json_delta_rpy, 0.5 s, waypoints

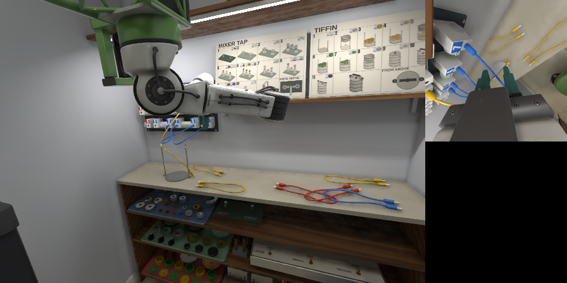R 813 92 306, 37 23 -90, -60 -68 -42, 33. Base. Camera -94 -295 476, 90 34 -26, 34 -94 -7

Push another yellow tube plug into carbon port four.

{"arm": {"position": {"x": -21.4, "y": -22.8, "z": -137.4}, "rotation": {"roll": 22.0, "pitch": 16.1, "yaw": -16.9}}, "base": {"forward": 0.1, "left": 0.0, "turn_left": 0.0}}
